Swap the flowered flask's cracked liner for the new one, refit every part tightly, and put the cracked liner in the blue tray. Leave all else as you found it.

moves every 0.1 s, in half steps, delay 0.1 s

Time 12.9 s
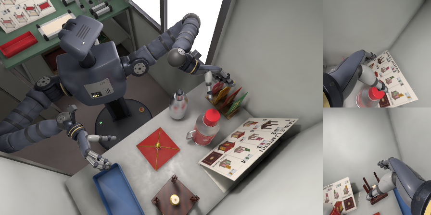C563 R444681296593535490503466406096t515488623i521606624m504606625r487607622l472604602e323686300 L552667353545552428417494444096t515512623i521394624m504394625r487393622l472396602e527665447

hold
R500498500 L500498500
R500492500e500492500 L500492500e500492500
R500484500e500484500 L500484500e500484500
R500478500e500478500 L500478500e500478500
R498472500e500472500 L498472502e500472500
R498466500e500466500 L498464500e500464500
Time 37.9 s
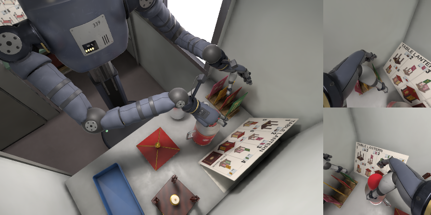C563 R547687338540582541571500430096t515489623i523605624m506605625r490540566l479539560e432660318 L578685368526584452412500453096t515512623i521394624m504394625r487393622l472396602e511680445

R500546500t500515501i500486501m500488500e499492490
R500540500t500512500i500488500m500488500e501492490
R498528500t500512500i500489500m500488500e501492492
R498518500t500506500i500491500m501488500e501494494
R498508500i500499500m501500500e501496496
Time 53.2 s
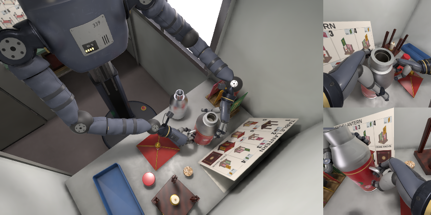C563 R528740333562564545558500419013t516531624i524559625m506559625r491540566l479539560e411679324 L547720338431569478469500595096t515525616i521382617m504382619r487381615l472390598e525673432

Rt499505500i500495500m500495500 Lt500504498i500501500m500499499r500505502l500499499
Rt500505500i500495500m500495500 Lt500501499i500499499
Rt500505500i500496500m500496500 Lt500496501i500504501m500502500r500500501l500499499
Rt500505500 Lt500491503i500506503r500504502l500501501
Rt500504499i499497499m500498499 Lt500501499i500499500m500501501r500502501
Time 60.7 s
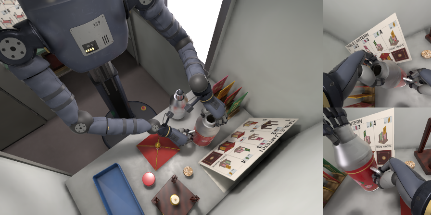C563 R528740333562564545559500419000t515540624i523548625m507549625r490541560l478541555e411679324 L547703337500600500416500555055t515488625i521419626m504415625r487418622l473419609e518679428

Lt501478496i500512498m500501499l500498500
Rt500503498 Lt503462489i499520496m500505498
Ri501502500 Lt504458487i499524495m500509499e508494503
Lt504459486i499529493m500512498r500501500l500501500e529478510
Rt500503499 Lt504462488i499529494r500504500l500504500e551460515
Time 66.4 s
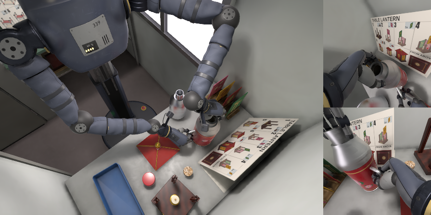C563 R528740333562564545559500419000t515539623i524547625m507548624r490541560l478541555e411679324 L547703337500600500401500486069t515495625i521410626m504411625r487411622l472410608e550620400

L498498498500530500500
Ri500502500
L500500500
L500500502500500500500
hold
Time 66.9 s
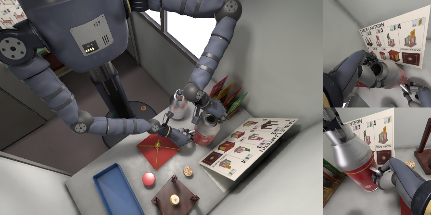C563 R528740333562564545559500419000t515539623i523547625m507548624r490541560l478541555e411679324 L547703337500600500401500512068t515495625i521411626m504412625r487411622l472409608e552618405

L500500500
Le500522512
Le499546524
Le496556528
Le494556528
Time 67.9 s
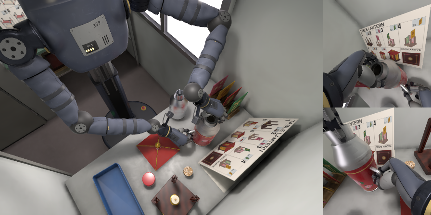C563 R528740333562564545559500419000t515539623i523547625m507548624r490541560l478541555e411679324 L547703337500600500401500512068t515495625i521411626m504412625r487411622l472409608e549638414

Le478554515
Le474554513
Le470556512
Le468556510
Le465554508
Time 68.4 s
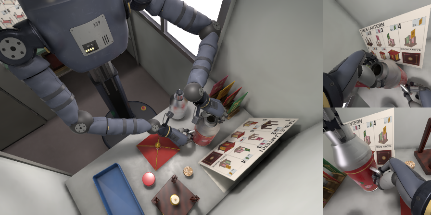C563 R528740333562564545559500419000t515539623i523547625m506548624r490541560l478541555e411679324 L547703337500600500401500512068t515495625i521411626m504412625r487411622l472409608e543652418

Le461554505
Le457554503
Le464544501
hold
hold
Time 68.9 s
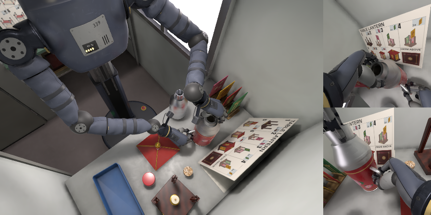C563 R528740333562564545559500419000t515539623i523547625m507548624r490541560l478541555e411679324 L547703337500600500401500512068t515495625i521411626m504412625r487411622l472409608e533666420

hold
Le484516498
Le462538497
Le446548493
Le439548490
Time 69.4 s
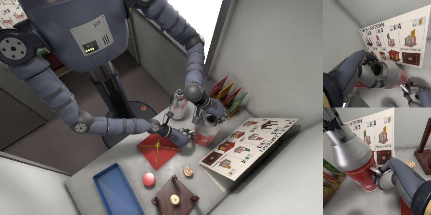C563 R529740334562564545559500419000t515539623i523547625m506548624r490541560l478541555e411679324 L547703337500600500401500512068t515495625i521411626m504412625r487411622l472409608e528671419

Le435546486
Le434544481
Le432540477
Le433534475
Le454520482
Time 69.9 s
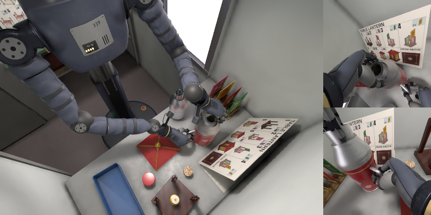C563 R528740334562564545559500419000t515539623i523547625m506548624r490541560l478541555e411679324 L547703337500600500401500512068t515495625i521411626m504412625r487411622l472409608e511683415

hold
hold
L500500500500504500500
L500500500500524500500
L500500500500550500500
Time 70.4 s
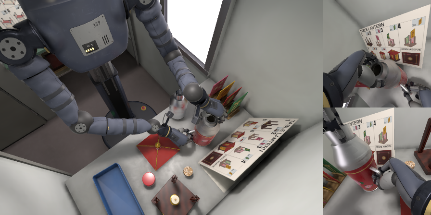C563 R528740333562564545559500419000t515539623i523547625m506548624r490541560l478541555e411679324 L547703337500600500401500513068t515495625i521411626m504412625r487411622l472409608e505685413

Ri501503500 L500500502500574500500
L500500502500590502500
Ri501502500 L500498502498598502500
L500498500498600502500
L500498500498598502500
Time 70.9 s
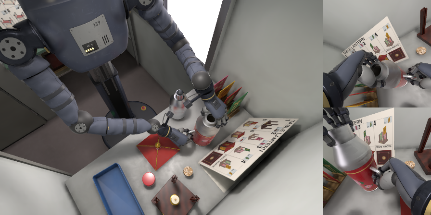C563 R528740334562564545559500419000t515539623i523547625m506548624r490541560l478541555e411679324 L547703337500600501426499567068t515495625i521411626m504412625r487411622l472409608e516680430

L500498500498598502500
L500498500500598502500
L500498500500598502500
L502498500498598502500
L500498500498600502500e528476441
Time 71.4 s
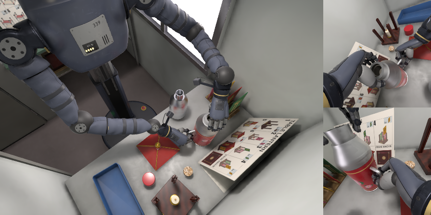C563 R528740334562564545559500419000t515539623i523547624m507548624r490541560l478541555e411679324 L547703337501600501518499598068t515495625i521411626m504412625r487411622l472409608e532666434

L498498498500600502500
L498498498500596502500
L500498500500582502500
L500498500500564502500
Ri500503500 L500498500500536500500
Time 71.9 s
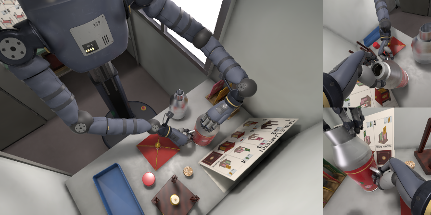C563 R528740333562564545559500419000t515539623i523547624m506548624r490541560l478541555e411679324 L547703337500600500588500548068t515495625i521411626m504412625r487411622l472409608e538660416

hold
L498500502
hold
Ri501501500
hold
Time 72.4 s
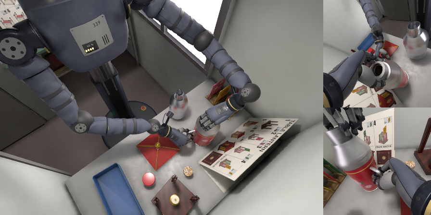C563 R528740333562564545559500419000t515539623i523547624m507548624r490541560l478541555e411679324 L547703337500600500594500534068t515495625i521411626m504412625r487411622l472409608e538658412

L500502500
hold
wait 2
Lt500493500i500507500m500508500r500508500l500508501
Lt500489500i500511500m500512500r500512500
Lt500490500i500510500m500511500r500511500
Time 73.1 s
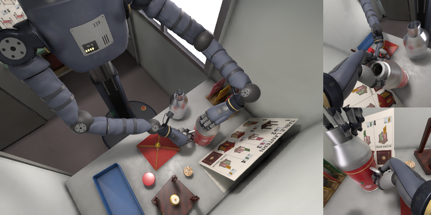C563 R528740333562564545559500419000t515539623i523547624m506548624r490541560l478541555e411679324 L547703337500600500594500534065t515493625i521413626m504414625r487413622l473412609e538658412

Lt500502500i500504500m500505500r500505500l500505500
Ri501503500 Lt501494499i500504499m500500499r500503500l500506500
Lt502475496i499512498m500504499r500502500
Lt503459489i499520496m500509498
Lt504458487i499522495m500511497
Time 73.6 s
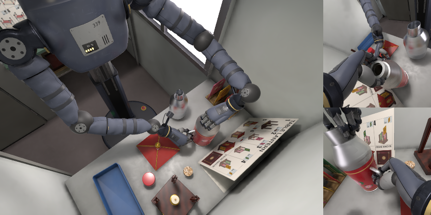C563 R528740333562564545559500419000t515539623i523547624m507548624r490541560l478541555e411679324 L547703337500600500594500534050t515487624i521420625m504422625r487425622l472423609e538658412

L498500500500486500500t504460488i499525495m500514497r500502500l500502500
L498500500500462500500t503465490i499524495m500513497r500504500l500504500
Ri500502500 L498500500500436500500t503470493i499520497m500512498
Rt500504499 L500500500500412500500t503475495i499517497m501509498
L500500500500400500500t502480497i499514499m501508499
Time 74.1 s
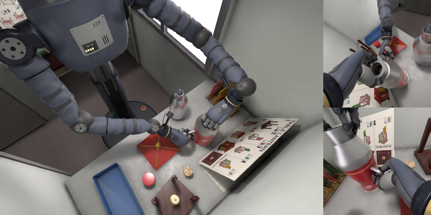C563 R528740333562564545559500419000t515539623i523547625m507548624r490541560l478541555e411679324 L547703337500600500576500564049t514486624i521420625m504422625r487428622l472427609e537661419

L498500500500398500500t502484498i499512499m500507499
L498500500500398498500t502486498i500510499m500506499e470524561
L498500500500398498500t503486498m500505499
Rt500503499 L498500498500396500500t503484498
L498500498500396500500t504480497i499510498m500506499e445552489
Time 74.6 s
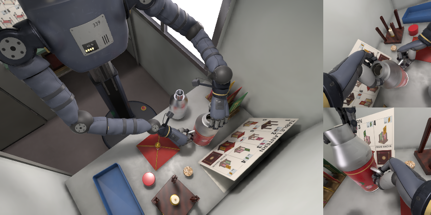C563 R528740333562564545559500419000t515539623i523547625m507548624r490541560l478541555e411679324 L547703337500600501491499600051t513488624i522422626m504423625r487429622l472427609e530667437

L498500498500396498500t505477497i499512499
L498500498500396498500t505476496i499512498
L498500498502396498500
L498500498502396498500t505477497m500507499
L499500496502406498500t505478496
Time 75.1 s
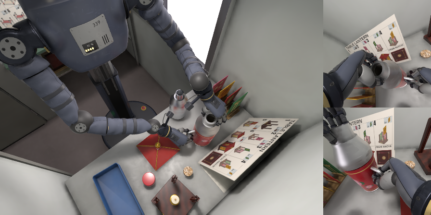C563 R528740334562564545559500419000t515539623i523547625m507548624r490541560l478541555e411678324 L547703337500600499413500549050t513487624i521421625m504423625r487429622l472427609e514681427

L499500496502422500500
L498500498502448500500
L498502500502476500500
hold
Lt505479497
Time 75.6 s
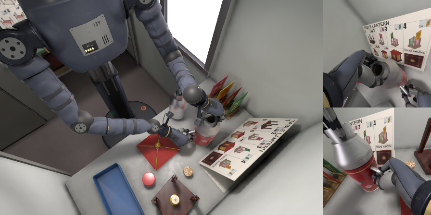C563 R528740333562564545559500419000t515539623i523547625m507548624r490541560l478541555e411678324 L547703337500600499400500501050t514487624i521421625m504423626r487429622l472427609e505685411

hold
Lt505480497i499512498
Lt502490499i499506499m500503499
L498500498502498500500t499500500i500499500m500499500
L498502498502496500500t500502500i500498500m500498500r500498500l500498500
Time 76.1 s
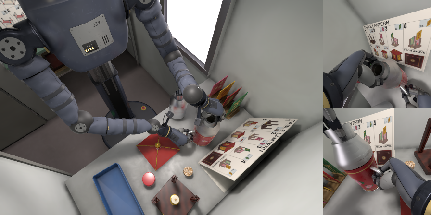C563 R528740333562564545559500419000t515539623i523547625m507548624r490541560l478541555e411678324 L547703337500600499400500501051t514488624i521421625m503423625r487429622l472427609e505685411

L498502498502496500500t500502500i500497500m500497500r500496500l500496500
L498500498500512500500t501503500i500497500m500497500r500495500l500495500
Ri501502500 L500500498500540502500t501507500i500492500m500491500r500487500l500488500e523496539
L502500502500568502500t501506500i500494500m501491500r500486500l501489500
Ri501503500 L501500504500590500500t501503500m501495500
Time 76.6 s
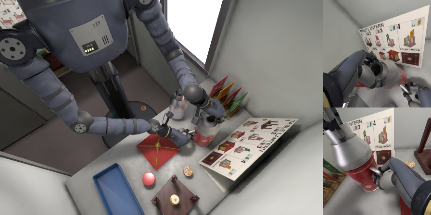C563 R528740333562564545559500419000t515539623i523547625m507548624r490541560l478541555e411679324 L547703337500600500402500519065t514494624i521413625m503414626r487418622l472416610e507684414

L499500504500600500500
L500498502500604500500l500498500
Ri500501500 L500498500500606502500
L500498498500604502500l499498499
Ri501502500 L500498500498604502500
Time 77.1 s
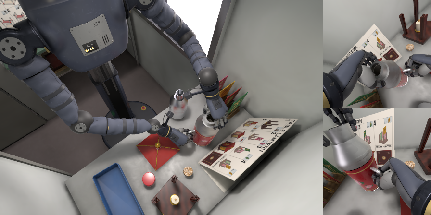C563 R528740334562564545559500419000t515539623i523547625m507548624r490541560l478541555e411679324 L547703337500600502458499591069t514495624i521412625m504411626r487411622l473411609e522675434

L502500502498604502500
L502498500498604502500
L502498498498604502500e533474448
L500498498500604502500
L498498498500604502500
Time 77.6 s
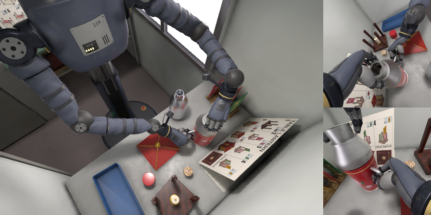C563 R528740334562564545559500419000t515539623i523547624m507548624r490541560l478541555e411679324 L547703337501600501551499586069t514495624i521412625m504411626r487411622l473413610e535663431

L500496500500594502500
L500498500500576502500
L500498500500550500500
L498498502500522500500
hold
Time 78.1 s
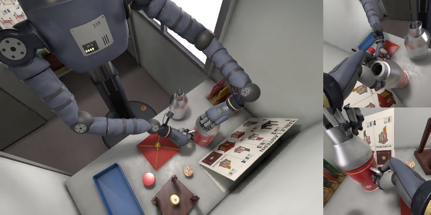C563 R528740333562564545559500419000t515539623i523547624m507548624r490541560l478541555e411679324 L547703337500600500594500534069t514495624i521412625m504411626r487411622l473413610e539658413

L500500502
hold
hold
Lt501494500i500505500m500505500r500505500l500501499
Lt501487500i500512500m500512500r500512500l500508499
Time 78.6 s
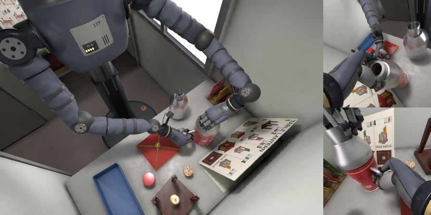C563 R528740334562564545559500419000t515539623i523547624m507548624r490541560l478541555e411679324 L547703337500600500594500534069t514495624i521412625m504411626r487411622l473413610e539657412

Lt500493500i500508500m500508500r500508500l499505499
Lt500488499i500506500m500503499r500505500l499504498
Lt502472495i500512498m500504498
Lt504458488i499521496m500509497
L500500500500494500500t504459488i499523496m500510498
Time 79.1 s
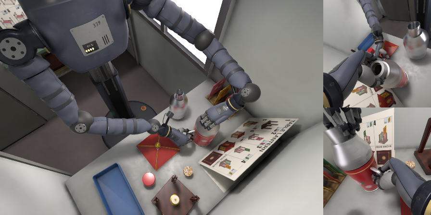C563 R528740334562564545559500419000t515539623i523547624m507548624r490541560l478541555e411679324 L547703337500600500594500534051t515485624i521419625m504420625r487421622l472420609e539657412

L498500500500472500500t504459486i499527494m500514497r500504500l500503500
L498500500500446500500t504462488i499526495
L498500500500420500500t504466490i499522496m500512497
Ri500502500 L500500500500404500500t504471492i499519497m500511498
L500500500500398500500t503475495i499517498m501509499
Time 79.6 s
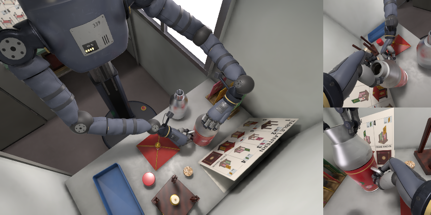C563 R528740333562564545559500419000t515539623i524547625m507548624r490541560l478541555e411679324 L547703337500600501568500573049t514484624i521418625m504420625r487425622l472423609e537661422

L498500498500398498500t503478496i499515498m501508499
L498500498500398498500t502480497i500514499m500507499e469524551
L498500498498398500500t503481497m500506499
L498500498498396500500t503481497i499512499
L500500498500396500500t504479496e445558475
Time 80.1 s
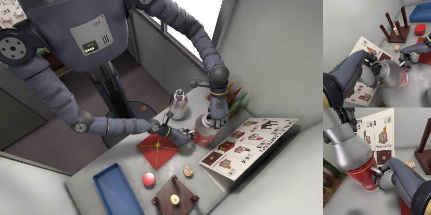C563 R528740334562564545559500419000t515539623i523547625m507548624r490541560l478541555e411679324 L547702337500600500480500598050t514486625i522420626m504421625r487425622l472423609e531667438

L501500496500396500500t504477496i499513498m500506499
L501500496502396498500t504475495i499514498
L500500498502396498500t504474495i499515498m500507499
L500500498502400498500
L498500498502414500500
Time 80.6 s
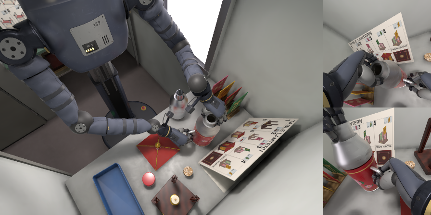C563 R528740334562564545559500419000t515539623i523547625m507548624r490541560l478541555e411679324 L547702337500600499408500539050t514485624i521420626m504421625r487425622l472423609e515681425

L498500498502436500500t505474495
L500500500504466501500
L500502500504488501500
hold
hold
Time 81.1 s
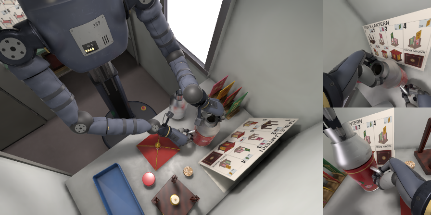C563 R528740333562564545559500419000t515539623i523547625m507548624r490541560l478541555e411679324 L547702337500600500400500501050t514485624i521420626m504421625r487425622l472423609e507684412

L500500498500498500500t504482497i499511499m500505499
L500500498500496500500t501495500i500503500m500501500
L500500498500496500500t500501500i500499500m500499500r500499500l500499500
L500502500500500500500t500502500i500498500m500498500r500497500l500497500
L500502500500522500500t501503500i500496500m500496500r500496500l500496500
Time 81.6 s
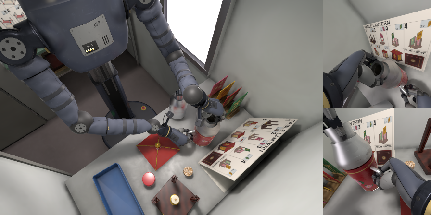C563 R528740333562564545559500419000t515539623i523547625m507548624r490541560l478541555e411679324 L547702337500600500400500499053t514487625i521419626m504420626r487425622l472423609e507684411

Ri501502500 L500500500502550500500t501504500i500495500m500496500r500494500l500494500e528492550
L500500502500578500500t501508500i500494500m500493500r500488500l501490500
L500500502500596500500t501506500l501493500
L500500502500602502500t500503500i500498500l501497500
L500498502500604502500
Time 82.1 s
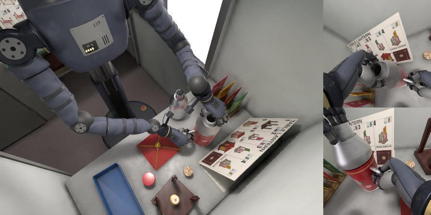C563 R528740334562564545559500419000t515539623i523547625m507548624r490541560l478541555e411679324 L547703337500600501419500558069t515495625i521411626m504412625r487412622l473412609e515681425

L498498500498606502500t500499500
Ri500501500 L500500500498604502500
Ri500502500 L502500500498604502500
L502498500498604502500
L502498500498604502500
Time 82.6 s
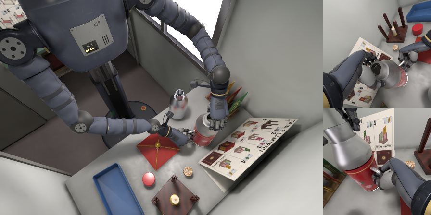C563 R528740334562564545559500419000t515539623i523547624m507548624r490541560l478541555e411679324 L547703337501600501504499600068t515495625i521411626m504411625r487411622l473412609e531666438

L500498500500604502500
Ri501503500 L498498498500604502500
L498498498500602502500
L498498498500588502500
L498498500500566502500
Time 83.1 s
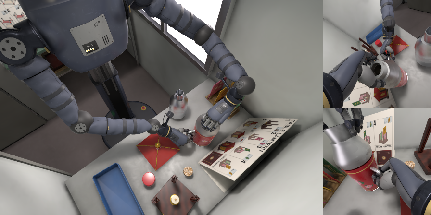C563 R528740333562564545559500419000t515539623i523547625m507548624r490541560l478541555e411679324 L547702337500600500584500555068t515495625i521411626m504411625r487411622l473412609e539659421

L500498502500538500500
L500498502
hold
hold
Lt500497500i500503500m500504500r500504500l499503500
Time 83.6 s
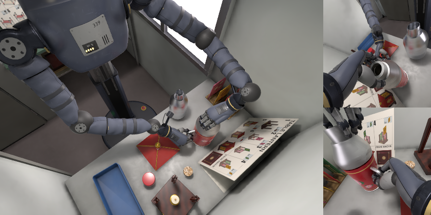C563 R528740334562564545559500419000t515539623i523547625m507548624r490541560l478541555e411679324 L547702337500600500594500534068t515495625i521411626m504411625r487411622l473412609e540656413

Ri501501500 Lt500489500i500510500m500512500r500512500l499505500
Ri501502500 Lt500489500i500510500m500512500l499505500
Lt500491500i500509500m500505500r500505500l500505500
Lt500495499i500503499m500501499r500504500l500506500
L500500500t502477496i500511498m501506498
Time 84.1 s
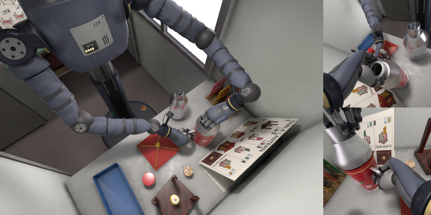C563 R528740333562564545559500419000t515539623i523547624m507548624r490541560l478541555e411679324 L547702337500600500594500534052t515488625i521420626m504421626r487422622l472419609e540656413

Lt503462490i499520496m501511497
Lt504458487i499523495m501512497
L498498500500496500500i499525495m500515497r500502500l500502500
L498498500500474500500t503463489i499523496m500514497r500503500l500503500
L498500500500448500500t503467491i499521496m500513497
Ri500501500 L500500500500424500500t503473494i499518498m501511498
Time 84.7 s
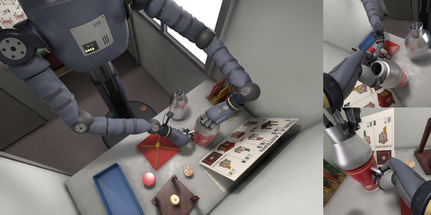C563 R528740333562564545559500419000t515539623i523547624m507548624r490541560l478541555e411679324 L547702337500600500591500541049t515484624i521419625m504421625r487426622l472425609e539657415

L500500500500406500500t502478495i500515498m501509498
L500500500500398500500t502481497i500513499m500508499
L500500500500396500500t502483498i499511499m500508499e477520572
L500500500500398498500t502484498
L500500500500398498500m500507499e466532532
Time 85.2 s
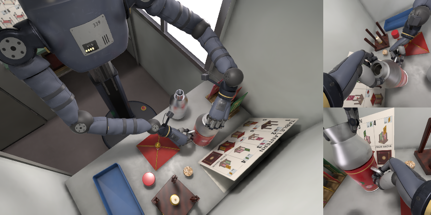C563 R528740334562564545559500419000t515539623i523547624m507548624r490541560l478541555e411679324 L547702337500600501538499593050t514486624i522420626m504421625r487427622l472426609e536662435

L500500500500396500500t503481497i499511499
L500500498500396500500t503478496i499512498
L500500498500396500500m501508498
Ri501502500 L500500498500396500500t503477496i499513498
L500500498502396498500
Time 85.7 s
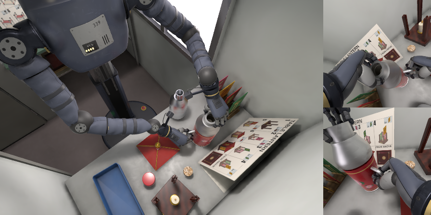C563 R528740334562564545559500419000t515539623i523547624m507548624r490541560l478541555e411679324 L547702337499600500438500578050t514486624i521420625m504422626r487428622l472426609e524673435

L498500498502400498500t503476495
L498500498502414500500
L498500498502432500500
L498500498504462501500
hold
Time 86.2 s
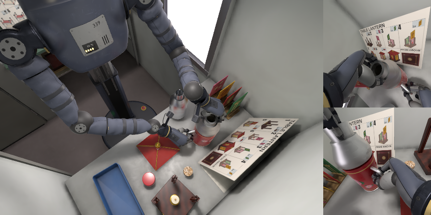C563 R528740333562564545559500419000t515539623i524547624m507548624r490541560l478541555e411679324 L547702337500600499400500507050t514486624i521421625m504422625r487428622l472426609e511682415

L500500500502498500500t505476496m500508498
hold
hold
L498500498500498500500t503484498i500509499m500506499
L500500498500496500500t501495500i500503500m500502500
